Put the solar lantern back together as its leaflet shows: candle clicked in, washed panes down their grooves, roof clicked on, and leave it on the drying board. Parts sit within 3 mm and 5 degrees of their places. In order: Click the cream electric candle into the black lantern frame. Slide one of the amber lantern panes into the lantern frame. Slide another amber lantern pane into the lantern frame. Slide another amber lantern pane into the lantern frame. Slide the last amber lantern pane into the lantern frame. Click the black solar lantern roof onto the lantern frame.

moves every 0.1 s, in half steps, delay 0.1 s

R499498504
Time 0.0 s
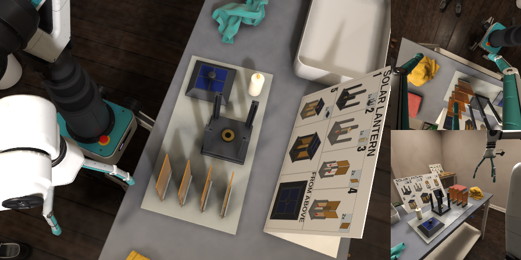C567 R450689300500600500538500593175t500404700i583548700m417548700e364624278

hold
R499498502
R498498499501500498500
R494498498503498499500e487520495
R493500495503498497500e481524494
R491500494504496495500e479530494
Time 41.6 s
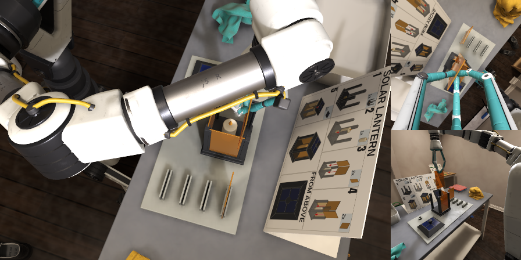C567 R534676343497600501403497525000t500494699i505504698m497504699e458624305

R522516537
R510514519
hold
R499502504
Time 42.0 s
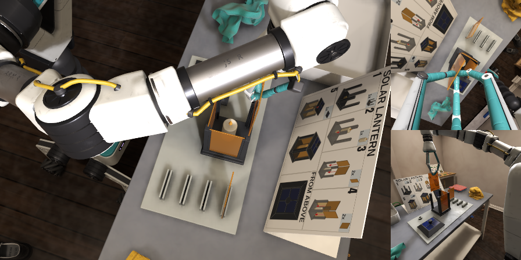C567 R539679350497600501403497525000t500494699i505504698m497504699e463625311

hold
hold
hold
R499500504500502500500
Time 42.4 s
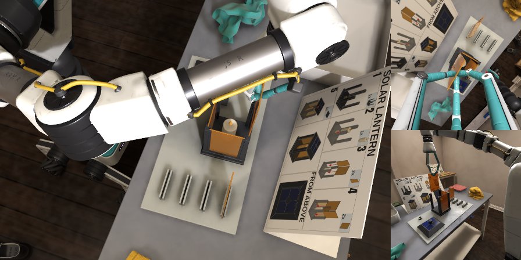C567 R539679350497600501403497525000t500494699i505504698m497504699e463626310

R500504506501504498500
R500508506501506498500t500518493m522483487
R499508504
R499506504
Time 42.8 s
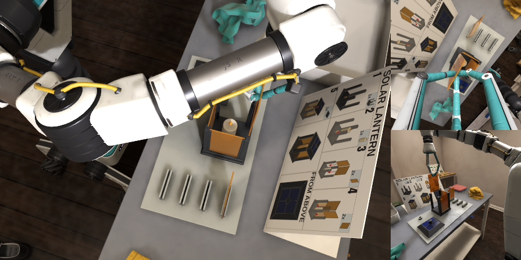C567 R539680351498600501404498527000t500493699i505504698m497504699e463626310

R499506504
R499508504
R499508504
R499506504
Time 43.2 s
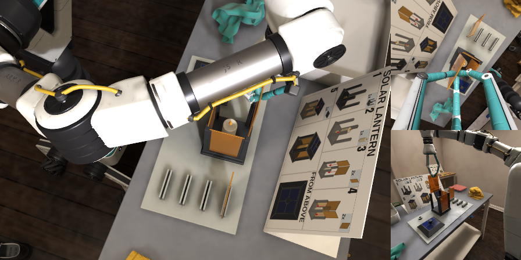C567 R539682351498600501404498528000t500493699i505504698m497504699e463627309

hold
hold
R497498501
hold
hold
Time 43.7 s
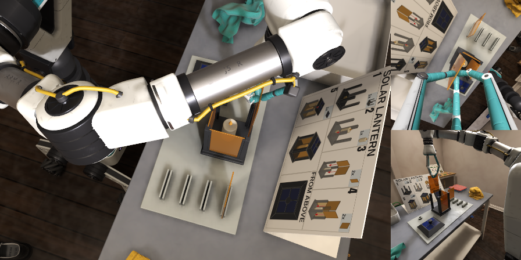C567 R539683351498600501404498528000t500493699i505504698m497504699e463627309

R499510504
R499526504e502510494
R499554504e504522489
R499576502e503532482
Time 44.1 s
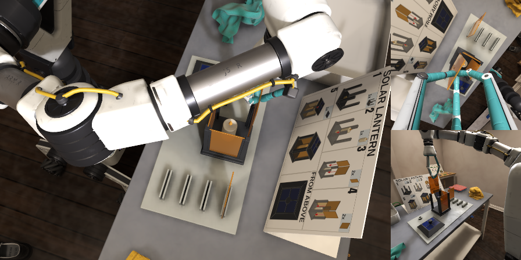C567 R539685351498600501404498528000t500493699i505504698m497504699e463628309

R497594503
R497600501
R497594503
R499584504
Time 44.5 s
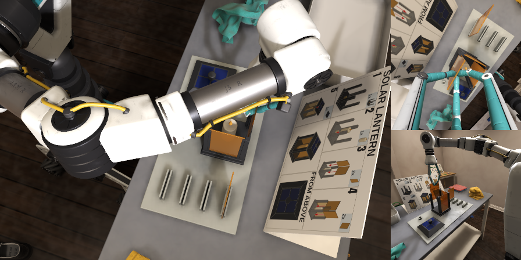C567 R539700351498600501404498528000t500493699i505504698m497504699e463634305

R499568504m521482487
R499554504
R497536503
R497522503
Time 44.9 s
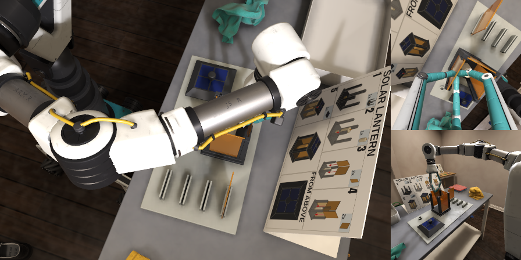C567 R539712351498600501404498528000t500493699i505504698m497503699e464640303

R499510504
hold
hold
hold
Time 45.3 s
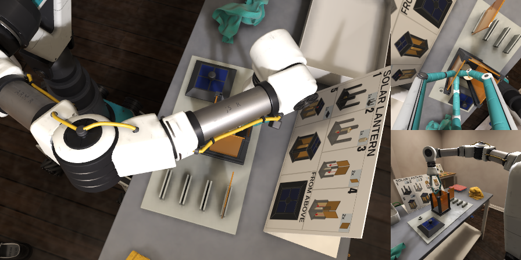C567 R539716351498600501404498528000t500493699i505504698m497503699e465642303

Rt500514495i484490493m516486491
R499494502t500505499i494497498m506495498
R499482502t500499500i501500500m499500500
R498466499t500499500i501501500m499501500
R493440486t500499499i502501499m499501499
R484426464498498499500t500498499m498500499
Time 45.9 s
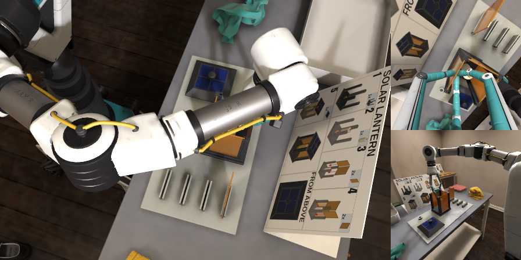C567 R539714351498600502404498528003t500491699i507505699m495505700e464641303

R471438426t500495500i505502500m494503500
R459466393498498499500t500488500i510505501m488506500
R453486371498498499500m488506500e427502425
R451496364t500494500i507504501m492503500e421502427
